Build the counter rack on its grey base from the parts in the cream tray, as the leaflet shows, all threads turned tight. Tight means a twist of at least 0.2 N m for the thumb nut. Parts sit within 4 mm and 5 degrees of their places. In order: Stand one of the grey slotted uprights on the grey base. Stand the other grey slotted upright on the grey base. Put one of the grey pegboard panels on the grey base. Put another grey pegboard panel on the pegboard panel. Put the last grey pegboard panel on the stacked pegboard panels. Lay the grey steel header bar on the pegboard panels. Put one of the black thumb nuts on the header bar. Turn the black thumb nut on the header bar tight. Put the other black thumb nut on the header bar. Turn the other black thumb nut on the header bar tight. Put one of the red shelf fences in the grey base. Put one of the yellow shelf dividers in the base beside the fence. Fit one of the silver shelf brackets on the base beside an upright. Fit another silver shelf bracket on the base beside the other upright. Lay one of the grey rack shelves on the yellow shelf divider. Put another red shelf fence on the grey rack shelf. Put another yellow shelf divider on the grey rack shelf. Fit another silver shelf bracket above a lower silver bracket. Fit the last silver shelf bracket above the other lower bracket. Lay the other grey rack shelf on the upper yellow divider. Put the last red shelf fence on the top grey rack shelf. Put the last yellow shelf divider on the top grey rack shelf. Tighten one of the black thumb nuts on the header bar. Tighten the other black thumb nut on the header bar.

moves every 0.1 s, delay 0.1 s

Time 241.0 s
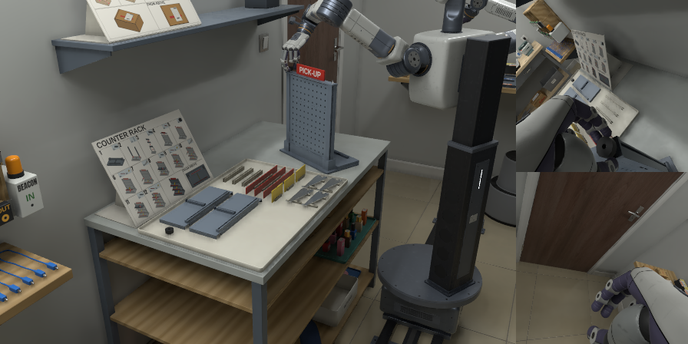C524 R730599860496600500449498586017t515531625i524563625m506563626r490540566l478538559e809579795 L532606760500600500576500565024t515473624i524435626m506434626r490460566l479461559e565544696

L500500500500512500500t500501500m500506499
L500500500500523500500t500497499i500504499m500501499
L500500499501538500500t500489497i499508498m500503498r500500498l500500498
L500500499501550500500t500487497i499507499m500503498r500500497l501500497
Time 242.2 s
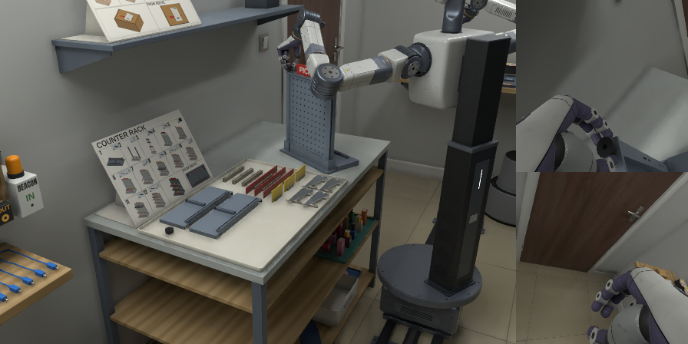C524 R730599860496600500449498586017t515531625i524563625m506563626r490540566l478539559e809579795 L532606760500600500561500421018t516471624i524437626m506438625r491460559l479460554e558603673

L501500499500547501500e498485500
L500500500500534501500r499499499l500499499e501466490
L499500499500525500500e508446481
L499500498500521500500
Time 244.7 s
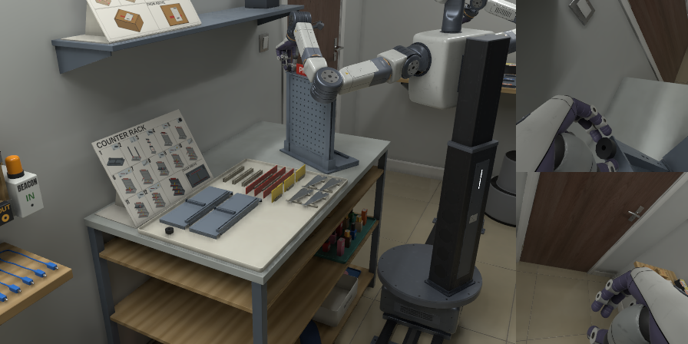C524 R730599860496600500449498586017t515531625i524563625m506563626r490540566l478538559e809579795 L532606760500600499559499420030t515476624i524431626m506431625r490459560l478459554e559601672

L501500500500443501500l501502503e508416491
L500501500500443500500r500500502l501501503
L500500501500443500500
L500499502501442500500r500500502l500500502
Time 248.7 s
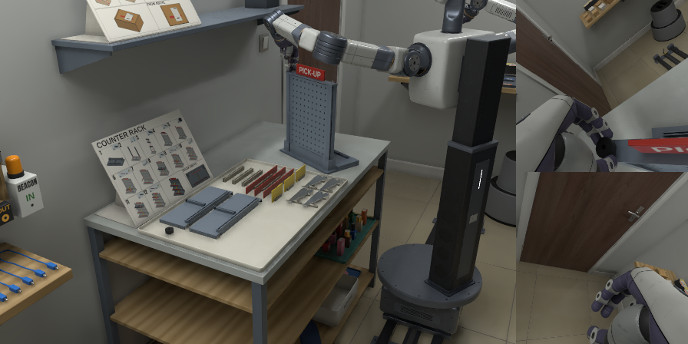C524 R730599860496600500449498586017t515531625i524563625m506563626r490540566l478539559e809579795 L532606760500600500452501412019t515471624i524437626m506437625r490457556l478458551e560572673

hold
L500500500499499500500t500493499i499505499m500503499
L501500500499497500500t500499500i500501500m500501500
L501500499499488500500t500502500i500498500m500498500
L500500499500477500500t500503500i500496500m500496500
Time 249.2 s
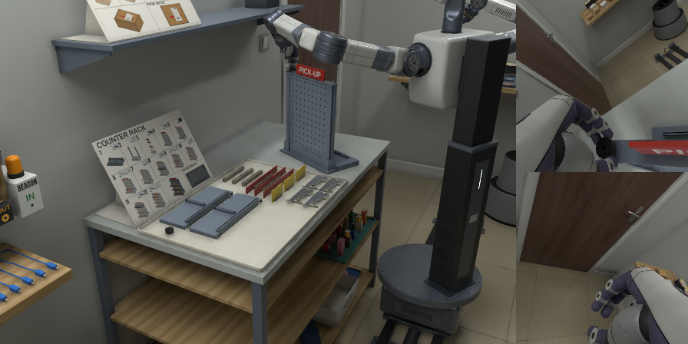C524 R730599860496600500449498586017t515531625i524563625m506563626r490540566l478539559e809579795 L532606760500600500455500411021t515472624i524437626m506437626r490457556l478458551e560572673

L500501499500465501500t500504500i500495500m500495500e496560488
L500501500500457501500t500503500e493583502
L500500502500450500500t500501500i500496500m500498500r500501501l500501501
L499500501500444500500r500501502l501502503
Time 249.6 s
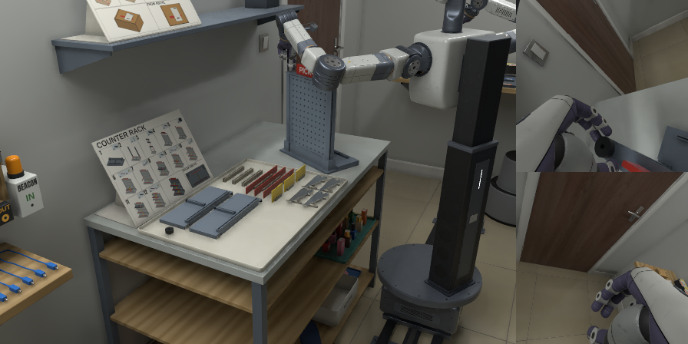C524 R730599860496600500449498586017t515531625i524563625m506563626r490540566l478539559e809579795 L532606760500600500501500400030t515476624i524431626m506431626r490457556l478459551e559593670

L500500500500442500500i499499499r500502506l500502505
L502499500500441501500r500501504
L501499500500441500500r500503504l500500502
L500500500500442500500i500501500r500502503l501500502
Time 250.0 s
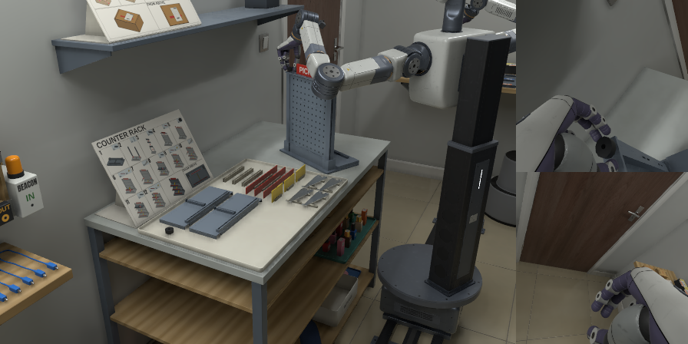C524 R730599860496600500449498586017t515531625i524563625m506563626r490540566l478539559e809578794 L532606760500600500572500430030t515476624i523430625m506431626r490459561l478461556e559600671

L499500500500442500500r500501503e512397510
L500500501500442500500
L501499502500442500500r500499502l500500502
L500499502500441500500
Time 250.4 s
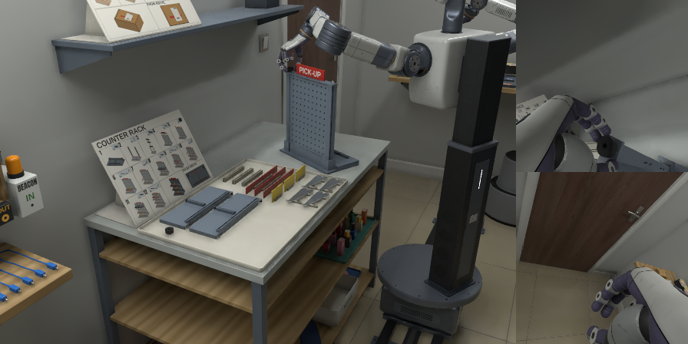C524 R730599860496600500449498586017t515531625i524563625m506563626r490540566l478539559e809579795 L532606760500600500600500501030t515476624i523431625m506431626r490461564l479461558e562564674

L499500502500448500500
L499500501500459501500r500500501
L500500500500474500500
hold
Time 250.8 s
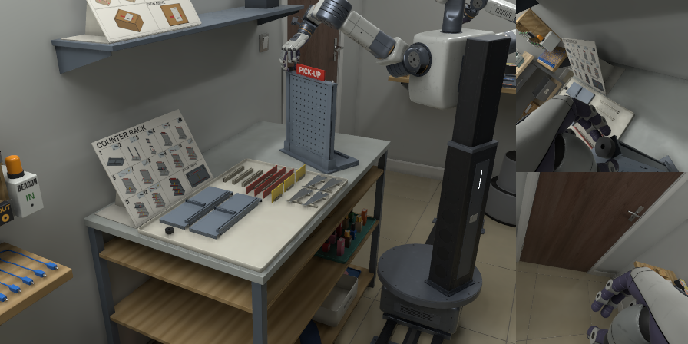C524 R730600860496600500449498586017t515531625i524563625m506563626r490540566l478539559e809579795 L532606761500600500579501561030t515476624i524431625m506431626r490460566l478461559e565546694

L500499499500497500500
hold
hold
L500501500500501500500t500495500i500505500m500506500
L500501500500502500500
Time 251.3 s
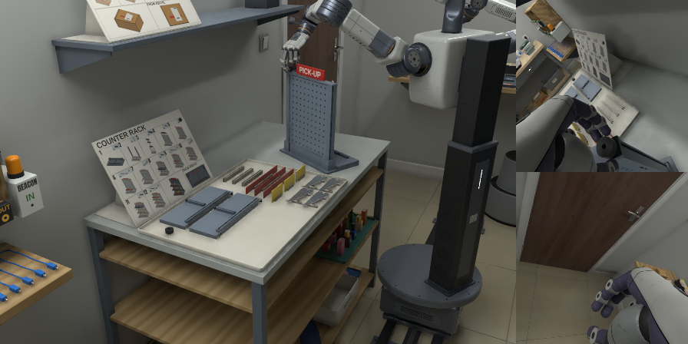C524 R730599860496600500449498586017t515531625i524563625m506563626r490540566l478538559e809579795 L532606760500600500575501566030t515476624i524431625m506431626r490460566l478461559e565544697

L500500500500503500500t500495500i500505500m500506500
L500500500501504500500t500498500i500505500m500501500
L500500500501512500500t500501500i500506500
L500500500500523500500t500493498i500503499m500505498r500500499
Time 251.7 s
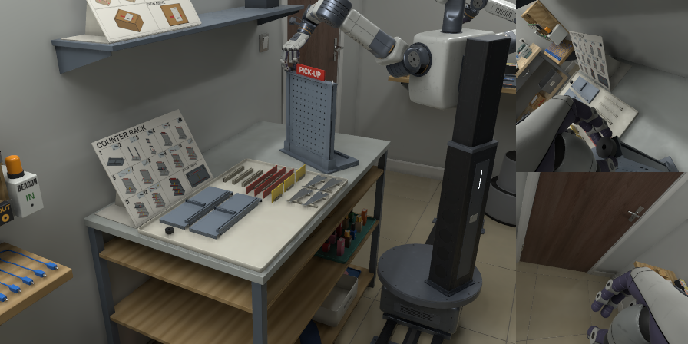C524 R730599860496600500449498586017t515531625i524563625m506563626r490540566l478538559e809579795 L532606760500600500578500563021t515472625i524436626m506436626r490460566l478461559e565545696

L500500499500539500500t501485496i499505498m500508497r500500497l501500498
L500500499500548500500t501484495
L500500499500542500500t500485496i499506498m500507497r500500497l501500497
L500500499500529500500t500484495i499507497m500509496r500500497
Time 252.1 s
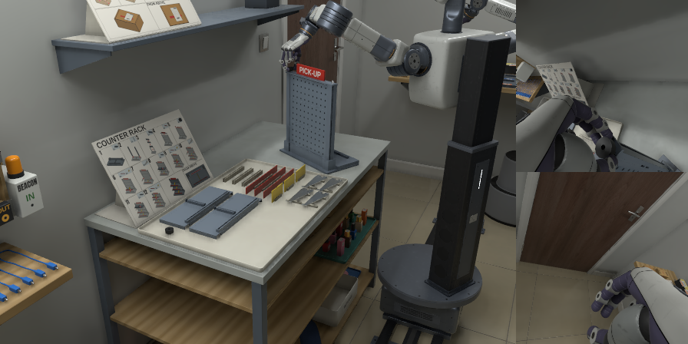C524 R730600860496600499449498586017t515531625i524563625m506563626r490540566l478539559e809579795 L532606760500600500597500522018t516471624i524437626m506437626r490460564l479461558e564553682

L500500501500521500500t499487496i499506498m500507497r500500497l501500498
L501499502500520500500r500500497l500500498
L500499500500519500500r500500497l500500498
L500500499500519500500l500500498
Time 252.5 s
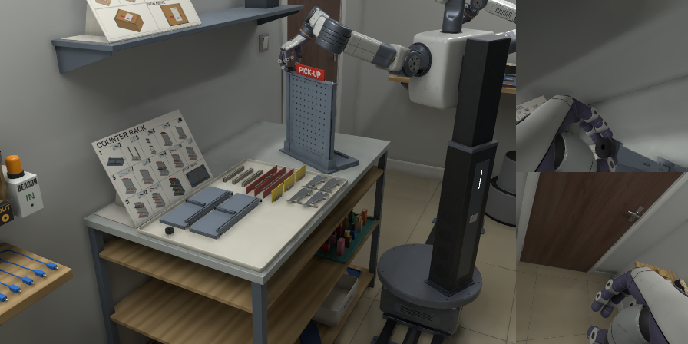C524 R730600860496600500449498586017t515531625i524563625m506563626r490540566l478538559e809579795 L532606760500600500599500484018t516470624i524437625m506437625r491460560l479461554e562567672

L500500499500518500500
L500499499500517500500r500499498l500499498
L500499500500516500500
L500499500500516500500
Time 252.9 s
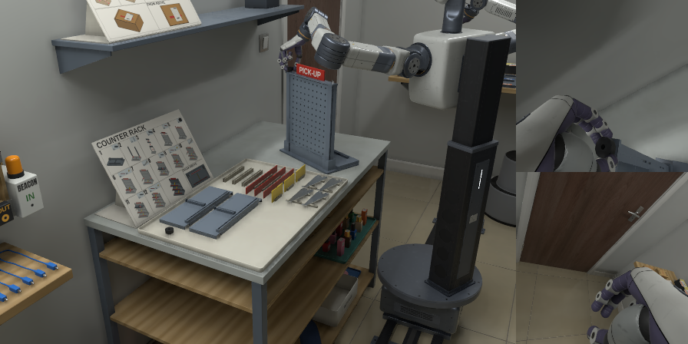C524 R730599860496600500449498586017t515531625i524563625m506563626r490540566l478539559e809579795 L532606760500600500593500463018t516470624i524437625m506437625r491460558l479460553e561576669

L500500500500516500500t498487496r499499499l500499499
L500500500500495500500
hold
Lr500498499l500499500
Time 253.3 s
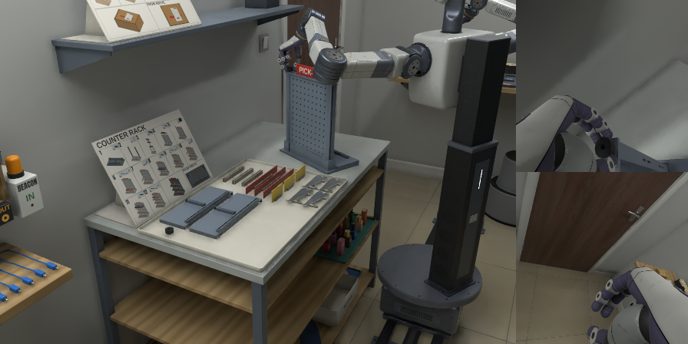C524 R730599860496600500449498586017t515531625i524563625m506563626r490540566l478538559e809579795 L532606760500600500587500451018t515471624i524438625m506437625r490459556l478459551e560584669

hold
Lt502487496m500508497
L499500499500505500500
L500499499500516500500
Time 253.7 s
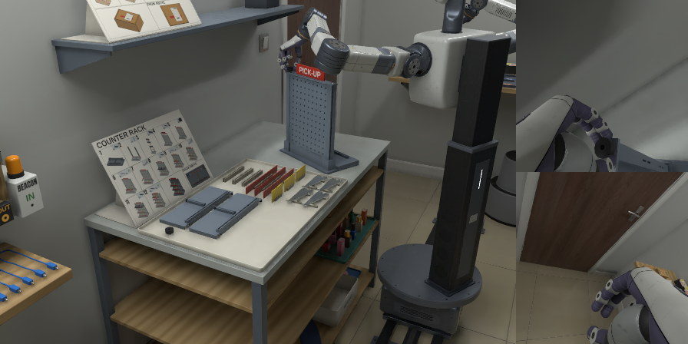C524 R730599860496600500449498586017t515531625i524563625m506563626r490540566l478539559e809579795 L532606760500600500590500457018t514470624i524438625m506436625r490457556l478458551e561579669

L501499500500529500500e491566508
L500499500500543499500e492572514
L499500499500553499500
L499499499500559500500
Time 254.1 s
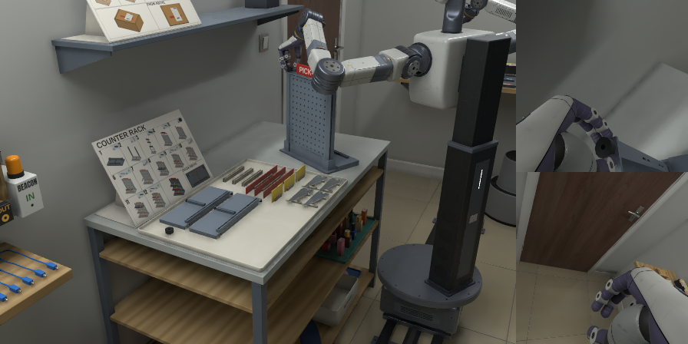C524 R730599860496600500449498586017t515531625i524563625m506563626r490540566l478539559e809579795 L532606760501600499563499423018t516471624i524438625m506437625r490457556l478458551e558604673

L501498500501556501500t500485496i499506498m499508497
L501499500500545501500t500483495i499507497m499509496e500471493
L500499499500534500500t500481494i499508497m499510496e506437481
L499498498500528500500m500510496
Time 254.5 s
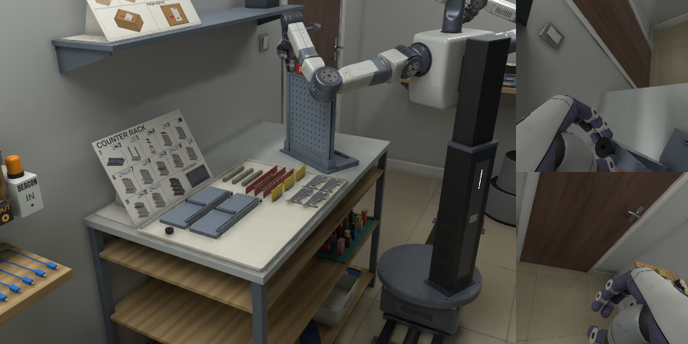C524 R730599860496600500449498586017t515531625i524563625m506563626r490540566l478539559e809579794 L532607760500600500505500400018t516470624i524438625m506437625r490457556l478458551e558602673

L500498499501527500500
L501498501501528500500
L500499502500528500500t499485496i499507499m500509497
L499499502500519500500t499488497i499505499m500507498
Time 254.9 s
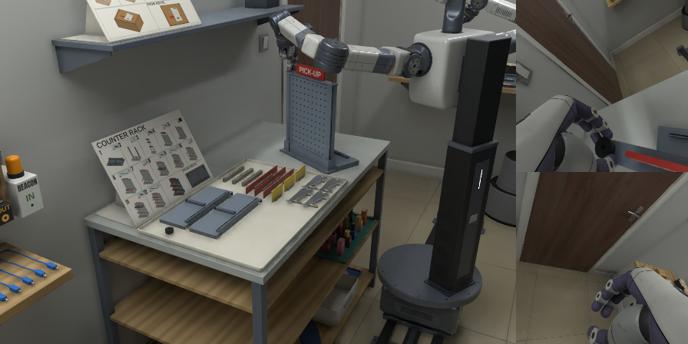C524 R730599860496600500449498586017t515531625i524563625m506563626r490540566l478539559e809579795 L532606760500600500463500407018t516470624i524438625m506437625r490457556l478458551e561574672

Lm500508497
Lt499487496
hold
hold
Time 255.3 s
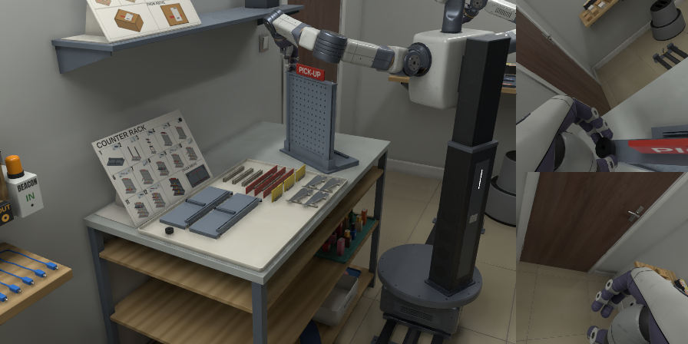C524 R730599860496600500449498586017t515531625i524563625m506563626r490540566l478538559e809579795 L532606760500600500452500412018t516471624i524438625m506437626r490457556l478458551e560572674

hold
hold
L501498500
L501498499
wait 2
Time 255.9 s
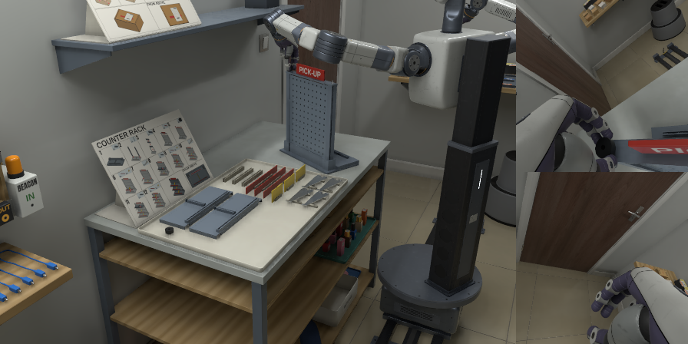C524 R730599860496600500449498586017t515531625i524563625m506563626r490540566l478539559e809579795 L532606760500600500453500412018t515471624i524438625m506437626r490457556l478458551e560572673

hold
L500498500500499500500t500493498i499503499m500504498
L500498499500497500500t501500500i500500501m500501500
L500499499500488500500t500502500i500498500m500498500
L500499498500477500500t500504500i500496500m500496500
L501500499500466500500t500504500i500495500m500495500e496559489
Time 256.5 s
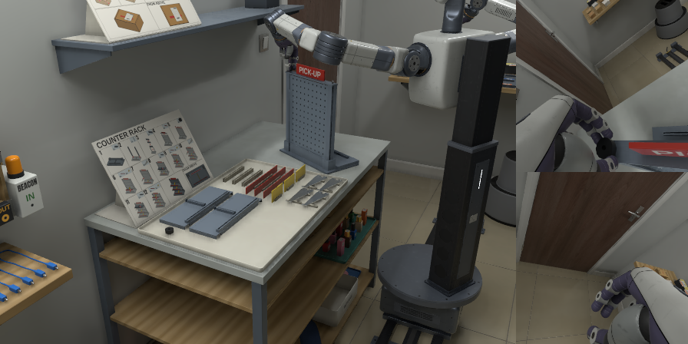C524 R730599860496600500449498586017t515531625i524563625m506563626r490540566l478538559e809579795 L532606760500600500458500409021t516472624i524437626m506435626r490457556l478458551e561573672

L501501500500459500500t500502500i500496500m500497500e492582502
L500501501500452500500
L498500501499446500500i500498500m500499500r500501501l500501501
L500500500499442500500i500499500r500503503l500500503
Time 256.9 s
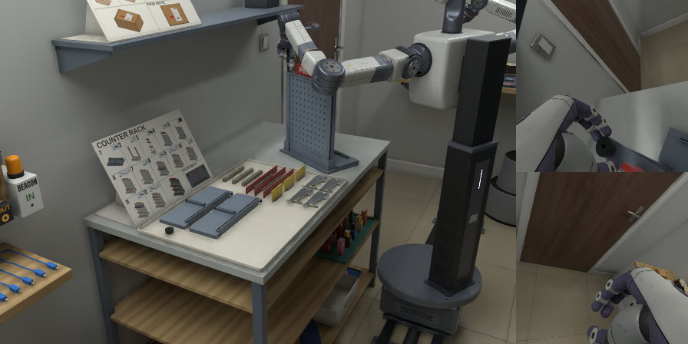C524 R730599860496600500449498586017t515531625i524563625m506563626r490540566l478538559e809579795 L532606760500600500509500400029t516475624i524432626m506431626r490457556l478458551e559599671

L501499500499441501500r500500505l500501504
L501499500500442501500m500500499r500501504l501503504
L500500500500442500500t499500500r500500506l501502504
L500501500500442500500r500501505l501501504e511401509
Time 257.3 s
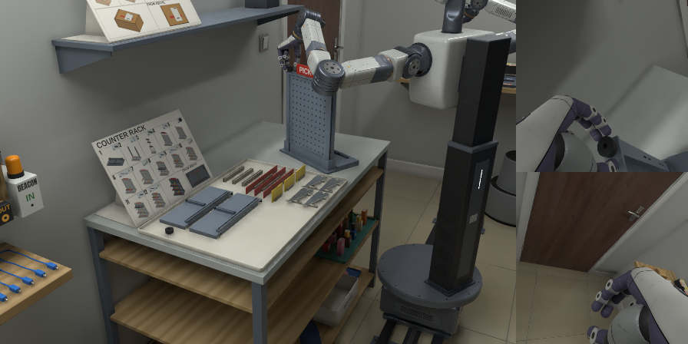C524 R730599860496600500449498586017t515531625i524563625m506563626r490540566l478539559e809579795 L532605760500600500577500436030t516475624i524431626m506430626r490459560l478460555e559594670

L500500501500442500500r500500504l500500502
L501500502500442500500l500500502
L500500502501441500500
L499500502500447501500
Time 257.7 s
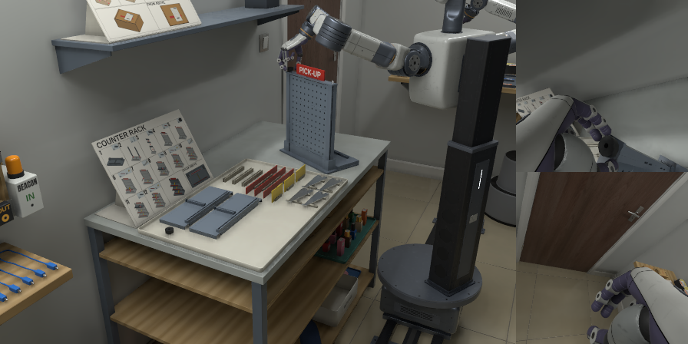C524 R730599860496600500449498586017t515531625i524563625m506563626r490540566l478539559e809579795 L532606759500600499600500509030t515476624i524431626m506430625r490460565l478461559e563558678

L499499501500458501500
L500499500500473500500
hold
hold
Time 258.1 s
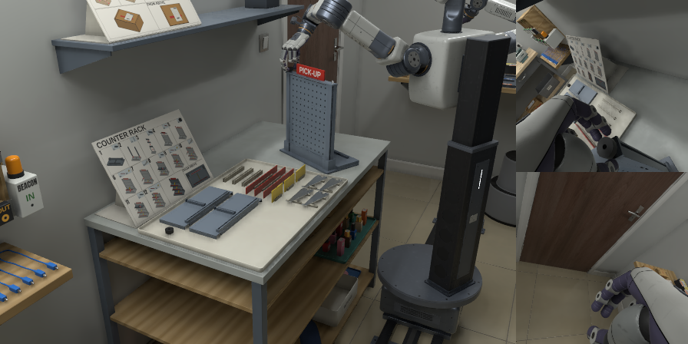C524 R730600860496600500449498586017t515531625i524563625m506563626r490540566l478539559e809579795 L532606760500600500578501563030t515476624i524431626m506430625r490460566l478461560e565545695

L500500499500500500500
hold
Lt500495500i500506500m500505500
L500500501500501500500
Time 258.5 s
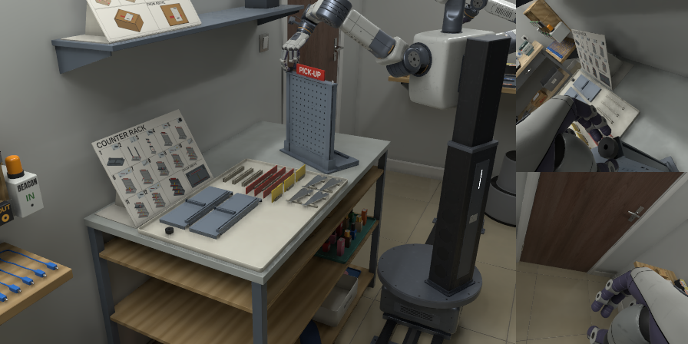C524 R730599860496600500449498586017t515531625i524563625m506563626r490540566l478539559e809579795 L532606760500600500576500565029t515475624i524431626m506430625r490460566l478461560e565544696

L499500500500502500500t500495500i500507500m500505500
L499500500500503500500t500501500i500502499m500505500
L500500500500504500500t500501500m500505500
L500500500500513500500m500505500
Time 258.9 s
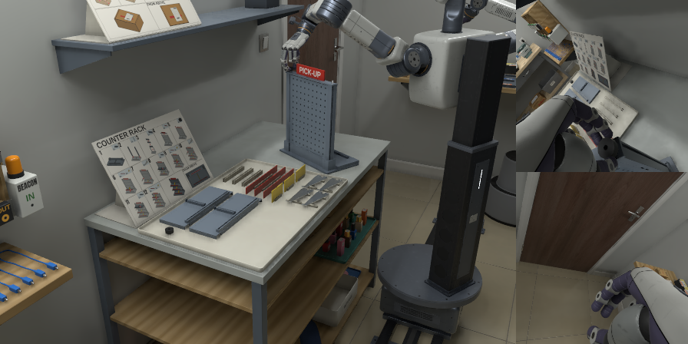C524 R730599860496600500449498586017t515531625i524563625m506563626r490540566l478539559e809579795 L532606760500600500577500563022t515473625i524436626m506437625r490460566l478461560e565545695

L500500500501524500500t501495499i499503500m500501500
L500501499501538499500t501486497i499506499m500503498r500500498l501500498e495529461
L500501499500549499500t501479494i498509498m499506497r500500497
L500501499500556500500t500482495l501500497
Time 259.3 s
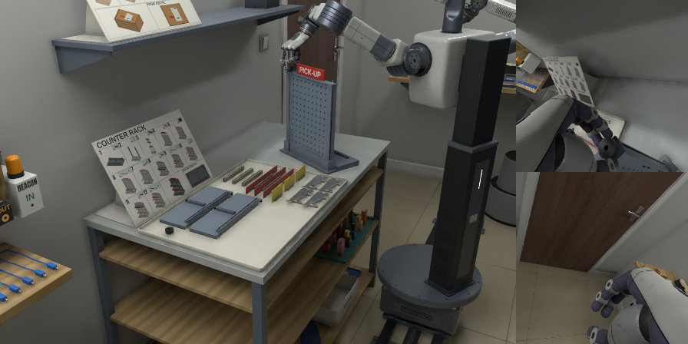C524 R731600860496600500449498586017t515531625i524563625m506563626r490540566l478539559e809579795 L532606760501600500595499530019t516472624i524437626m506439625r490460565l479461559e564550687

L499500499500558500500t500481494i498511496m500507496r500500497
L500500500501558500500m500508496r500500497l501500497
L500500500500558500500r500500497
L500500501500558501500m500507497r500500497l500500498e491591507
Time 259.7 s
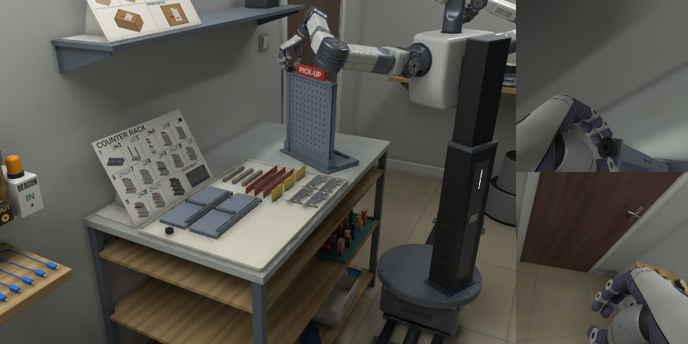C524 R730599860496600500449498586017t515531625i524563625m506563626r490540566l478538559e809579795 L532606760501600500589499455018t515471624i524437625m506439625r490460561l479461555e561578670

L500500500500558501500t500484495i499510497m500506498r500500497l500500498
L500500500500558500500t500486496i499509498m500505498l500500498
L501500499500557500500t500484495i498509497m500506497r499499498l500499498
L500500499500551501500t500482495i498511497m500507497e500467493
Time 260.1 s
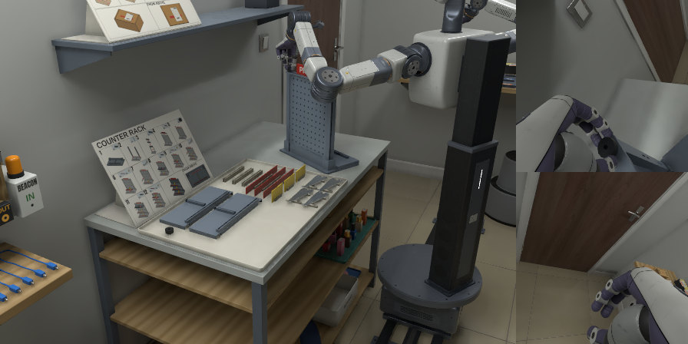C524 R730599860496600500449498586017t515531625i524563625m506563626r490540566l478538559e809579795 L532606760501600499521499402018t515471624i524437626m506439625r490460558l479460552e558602672

L500501499501544500500t500481494i498511496m500508497l500499499e506438487
L499500499500538500500r500499499l500499499
L500500500500534500500
L500500501500529500500
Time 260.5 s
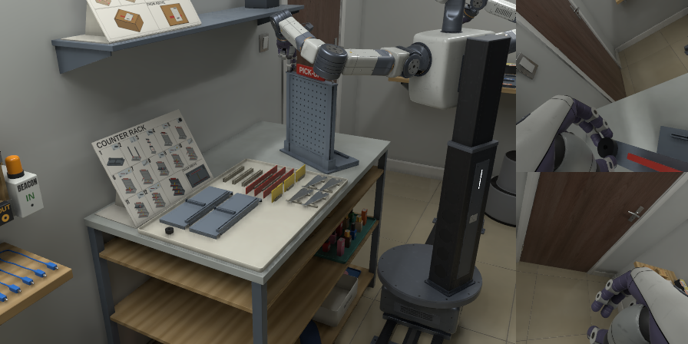C524 R730599860496600500449498586017t515531625i524563625m506563626r490540566l478539559e809579795 L532606759500600500473500404018t514471624i524437625m506439625r490459557l478459551e560583669

L500500502501519500500t501484495i498509497m500506497r500498499l500499500
L499500501t501487496i498508498m500505498
hold
hold
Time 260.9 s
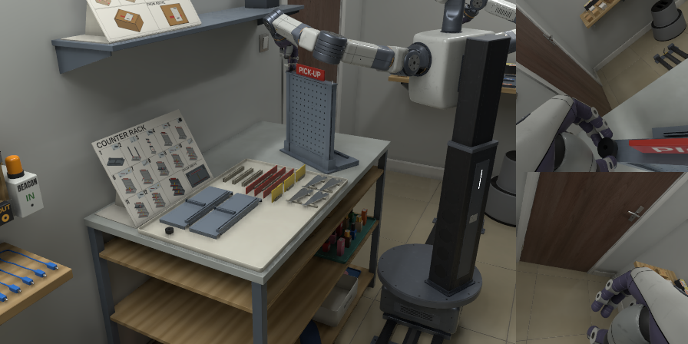C524 R730599860496600500449498586017t515531625i524563625m506563626r490540566l478539559e809579794 L532606760500600500453500412018t514471624i524437625m506439625r490457556l478458551e560572673

hold
hold
hold
L500501500
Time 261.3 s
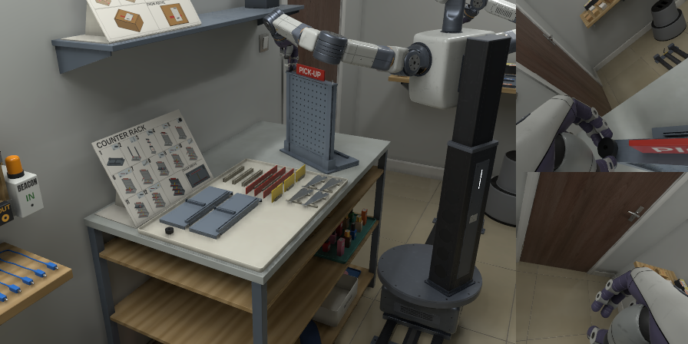C524 R730599860496600500449498586017t515531625i524563625m506563626r490540566l478539559e809579794 L532606760500600500453500412018t514471624i524437626m506439625r490457556l478458551e560572673

hold
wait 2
L500501500499499500500t501490498i499507498m500504499
L500501499499497500500t500497499i500502499m500501499
L500501499500488500500t500501500i500499500m500499500
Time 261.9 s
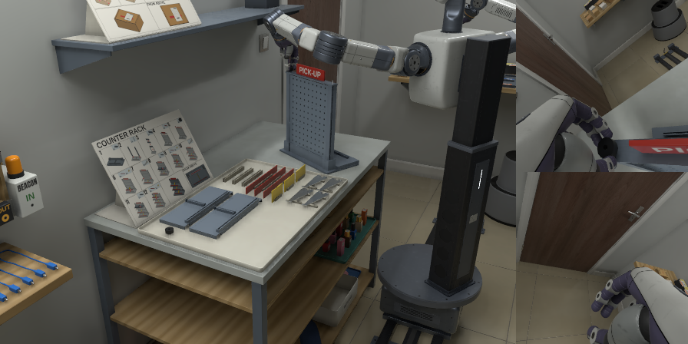C524 R730599860496600500449498586017t515531625i524563625m506563626r490540566l478538559e809579794 L532606760500600500453500412018t514471624i524437626m506438625r490457556l478458551e560572673

L500501499500477500500t500503500i500496500m500497500e500533487
L500501499500465500500t500505500i500495500m500495500
Re500502501 L500501500500457500500t501505500i500495500m500493500r500502504l501502502e493580502
L500500502500450500500t501501500l500501503
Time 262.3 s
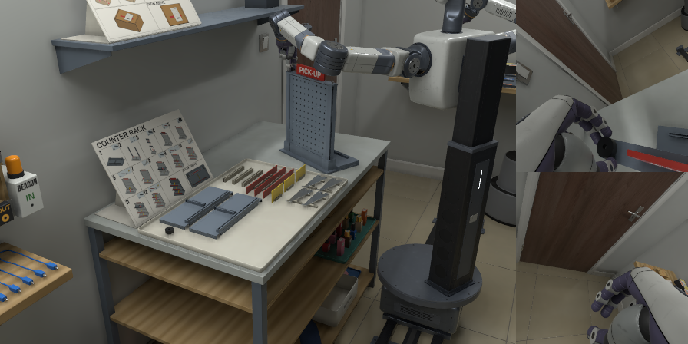C524 R730599860496600500449498586017t515531625i524563625m506563626r490540566l478539559e809579795 L532606759500600499479499402025t514475624i524433625m506435625r490457556l478458551e560584669

L499500500499445500500m500498500r500502507l501502505
L500499500499442501500r500500504
L501499500500442501500r500500504l500500502
L501499500500442501500i500501500l500500502
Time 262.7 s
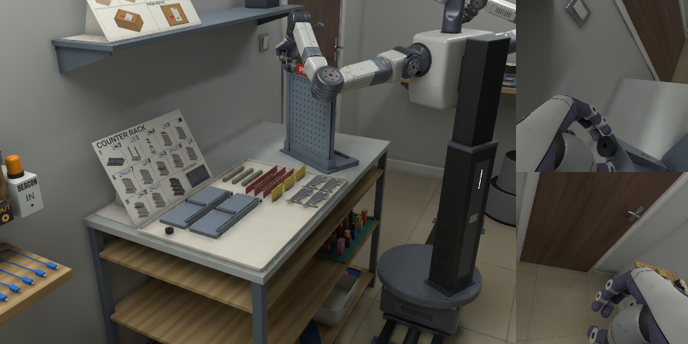C524 R730599860496600500449498586017t515531625i524563625m506563626r490540566l478539559e809579795 L532606760501600499548499412030t515476624i524430626m506431625r490459562l479460556e559602671

L500500500500442500500r500500502
L499500501500441500500r500500502l500500502
L500500501500441500500
L501499502500442500500r500501501e509423545
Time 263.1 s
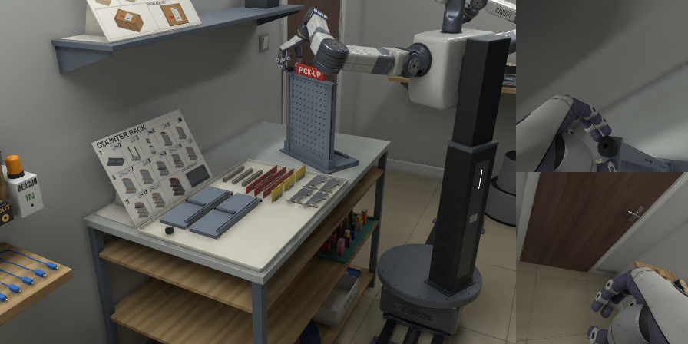C524 R730599860496600500449498586017t515531625i524563625m506563626r490540566l478538559e809579795 L532606759500600499596500473030t515476624i524431626m506431625r490459565l478460558e561573671

L500499502500442500500
L499500502500449500500l501501501
L499500501500460501500
L500500500500474501500
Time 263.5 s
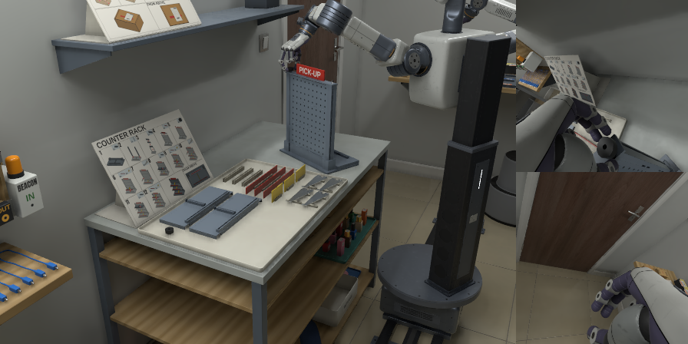C524 R730600860496600500449498586017t515531625i524563625m506563626r490540566l478538559e809579795 L532606760500600499585500552030t515476624i524431626m506431625r490460566l479461559e565546693

hold
hold
hold
hold
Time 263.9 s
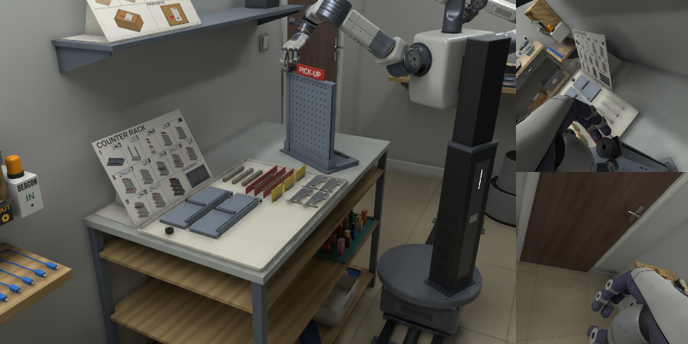C524 R730599860496600500449498586017t515531625i524563625m506563626r490540566l478539559e809579795 L532606760499600499576501566030t515476624i524431626m506431625r490460566l479461560e565545696

Lt500495500i500506500m500504500
L500500500500502499500
L500500500501503499500i500506500m500504500
L500500500501505500500t500501500i500504500m500504500
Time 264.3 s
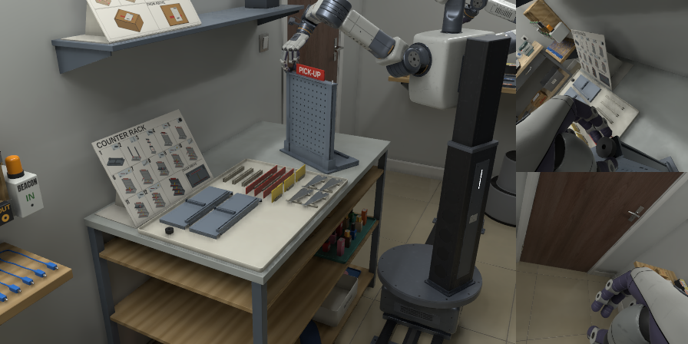C524 R730599860496600500449498586017t515531625i524563625m506563626r490540566l478538559e809579795 L532606760500600499576500565023t515473624i524435626m506434625r490460566l479461560e565545696

L500500500500512500500i499501499m500504500
L500500500500523500500m500504500
L500500499500538500500t500498499i500502499m500499500
L500500499501550500500t501491498i500506499m500502499r500500499l500500499
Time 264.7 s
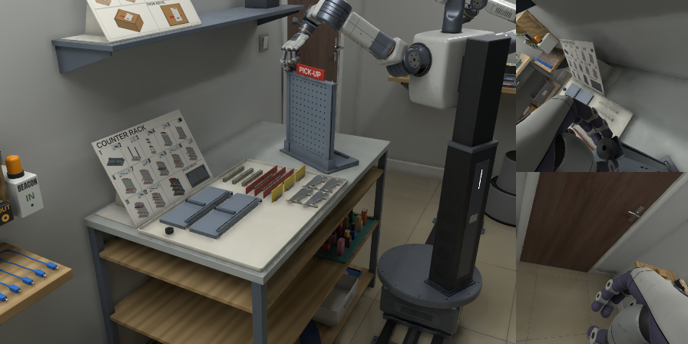C524 R730599860496600500449498586017t515531625i524563625m506563626r490540566l478539559e809579795 L532606760501600500586500551022t515474625i524437625m506438625r490460566l479461560e565547691

L500500498501556500500t501486497i499509498m500504498r500500497l500500497
L499500499501558500500t501483495i498510497m500507497l501500497e490580455
L499500500500558500500t500483495i498510497r500500497
L500500501500558501500t501482495i498511497m500508497r500500497l501499497
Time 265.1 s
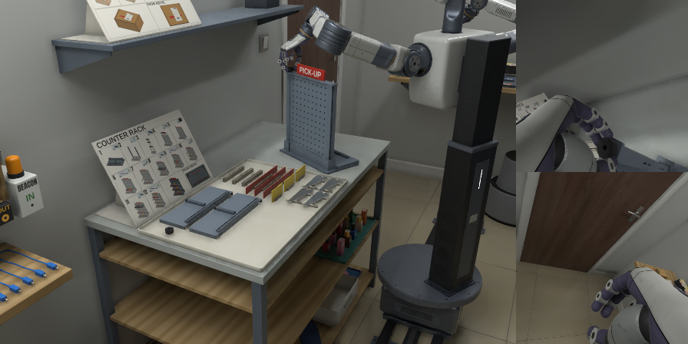C524 R730599860496600500449498586017t515531625i524563625m506563626r490540566l478538559e809579795 L532606760501600500599499483019t516472624i524438625m506438625r490460564l479461557e562568672

L500500501500558501500t501482494i498512496r500500497e492590506
L500500500500558501500r500500497l500500498
L500500499500558500500r500500497l500500498
L501500499500557500500
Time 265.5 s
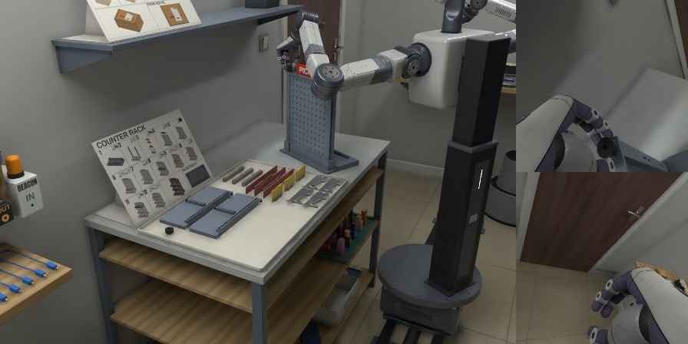C524 R730599860496600500449498586017t515531625i524563625m506563626r490540566l478539559e809579795 L532606760500600500557500418018t516471624i524438625m506439625r491460560l479460554e559602672

L501500499500552500500
L500500499500545500500r499499498l500499499e506436487
L499500498500539500500
L499500500500534501500
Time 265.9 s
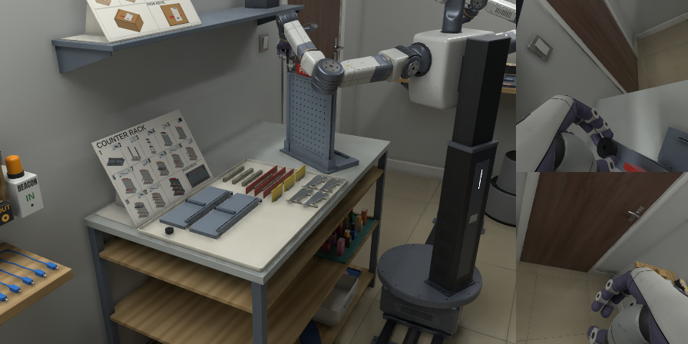C524 R730599860496600500449498586017t515531625i524563625m506563626r490540566l478539559e809579795 L532606760501600500491500400018t516471624i524438625m506439625r490460558l479460552e559592670

L500500501501529500500r500498499l500499499
L500500502501519500500
hold
hold
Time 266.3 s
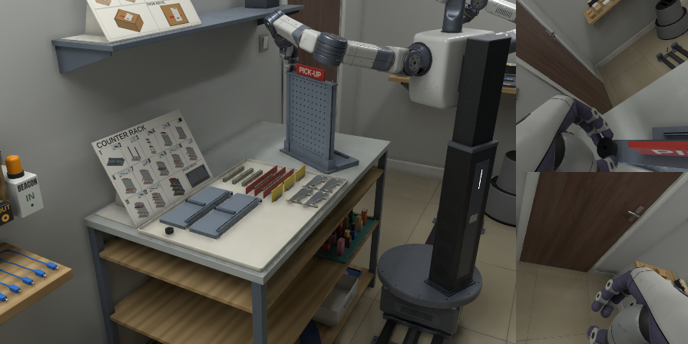C524 R730600860496600500449498586017t515531625i524563625m506563626r490540566l478539559e809579795 L532606760500600500454500411018t516471624i524438625m506439625r490458556l478459551e560573673

hold
hold
hold
L500500500499499500500t500486496i498509497m500506497
